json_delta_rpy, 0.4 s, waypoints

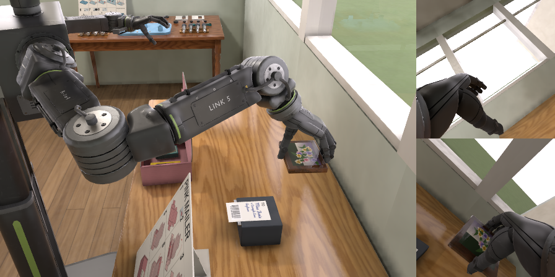R 520 -509 1143, 0 0 -100, 94 -34 0, 72, tips 13 -5 105, 18 80 106, 4 80 105, -11 80 102, -23 77 91. L 479 422 1144, 61 -48 -63, -58 27 -77, 73, tips 12 3 105, 18 -82 105, 3 -82 105, -10 -82 102, -23 -82 89. Base. Camera 114 -1012 1567, 31 79 -53, 93 -37 -1

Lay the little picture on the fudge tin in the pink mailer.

{"right": {"position": {"x": 1.6, "y": 1.2, "z": -0.4}, "grip": 0.70, "thumb": {"thumb_x": -0.3, "thumb_y": 18.0, "thumb_z": 2.0}, "index": {"index_x": -0.2, "index_y": -9.3, "index_z": 1.0}, "middle": {"middle_x": 0.4, "middle_y": -6.0, "middle_z": 0.0}, "ring": {"ring_x": 0.1, "ring_y": -3.9, "ring_z": 0.5}}, "left": {"position": {"x": 1.6, "y": 0.9, "z": -1.0}, "grip": 0.91, "thumb": {"thumb_x": 0.0, "thumb_y": 0.2, "thumb_z": -0.1}, "middle": {"middle_x": 0.0, "middle_y": 0.2, "middle_z": 0.0}, "little": {"little_x": 0.6, "little_y": 0.4, "little_z": -0.1}}, "base": {"forward": -16.0, "left": 104.7, "turn_left": -8.9}}
